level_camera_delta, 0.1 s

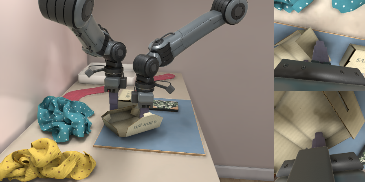R 36 400 831, 0 100 0, -8 0 100, 0. L -75 363 877, 0 100 0, 10 0 100, 0. Base. Camera 422, 1 32 95, 100 -3 0

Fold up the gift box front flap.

R501509500500500500500 L494502507499500500501 B500500500
